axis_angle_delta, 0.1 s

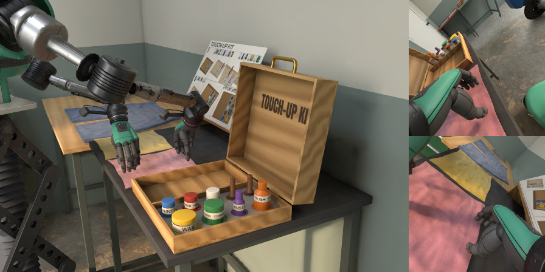R 442 -348 29, 0 0 -100, 43 90 0, 59, tips 15 10 124, 21 84 125, 4 84 125, -13 84 122, -27 87 110. L 252 -261 30, -1 -1 -100, 39 92 -1, 60, tips 15 -9 124, 21 -84 126, 4 -85 125, -12 -85 122, -27 -84 111. Base. Camera -451 -1261 509, 70 64 -31, 66 -75 -3

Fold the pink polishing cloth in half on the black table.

right position: 0.0 0.0 -0.8; rotation: -0.49 -0.46 0.74 0.7; gripper: 6.0; thumb: 0.0 0.0 0.0; index: 0.0 0.0 0.0; middle: 0.0 0.0 0.0; ring: 0.0 0.1 0.0; little: 0.1 -0.1 0.0
left position: 0.1 0.1 -0.7; rotation: -0.72 -0.62 -0.31 0.1; gripper: 6.0; thumb: 0.0 0.0 0.0; index: 0.0 0.0 0.0; middle: 0.0 0.0 0.0; ring: 0.0 0.1 0.0; little: -0.1 -0.4 -0.1
base: 0.0 0.0 0.0
